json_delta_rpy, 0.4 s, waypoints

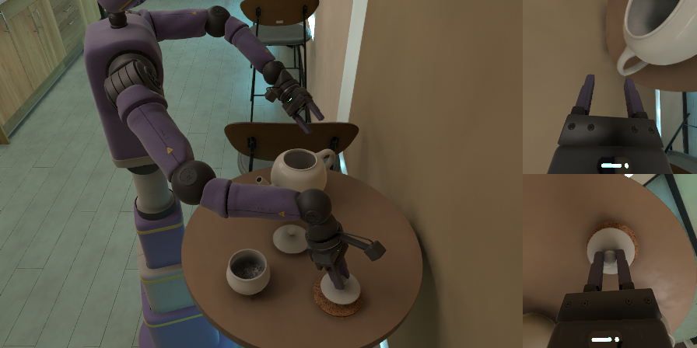R 349 -537 1158, 29 -29 -91, -71 -71 0, 19. L 442 -141 1252, 32 -84 -43, -45 26 -86, 42. Camera 72 -935 1818, 21 73 -65, 96 -28 0

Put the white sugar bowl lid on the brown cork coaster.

{"right": {"position": {"x": -0.3, "y": -0.1, "z": -16.3}, "rotation": {"roll": 0.1, "pitch": -0.1, "yaw": 0.1}, "grip": 0.61}, "left": {"position": {"x": -0.1, "y": -0.1, "z": 0.0}}}
